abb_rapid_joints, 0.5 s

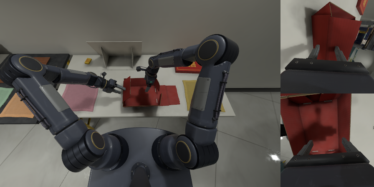R joints -8 51 8 92 -22 42 -62, 500 -43 115, -1 21 -98, 100 4 0, 100. L joints 29 50 15 101 25 40 -38, 458 139 94, 3 -75 -66, 2 -66 75, 53. Torso joints 559. Base. Head 0 60. Camera 40 1 776, 50 0 -87, 0 -100 0
T_ROB_R: MoveAbsJ [-8.0,51.2,8.2,91.5,-21.7,41.8,-62.3], vmax, fine, tool0;
T_ROB_R: g_MoveTo 99.6;
T_ROB_L: MoveAbsJ [29.1,49.5,14.8,101.5,25.4,40.4,-37.8], vmax, fine, tool0;
T_ROB_L: g_MoveTo 52.6;
Set_torso [558.9];
Set_base [0.0,0.0,0.0];
Set_head [0.0,59.9];

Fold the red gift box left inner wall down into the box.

T_ROB_R: MoveAbsJ [-7.3,57.9,9.2,77.6,-20.9,49.0,-65.5], vmax, fine, tool0;
T_ROB_L: MoveAbsJ [29.0,49.6,14.8,101.5,25.3,40.3,-37.8], vmax, fine, tool0;
T_ROB_L: g_MoveTo 52.5;
Set_base [0.1,0.1,0.0];
Set_head [0.0,59.8];
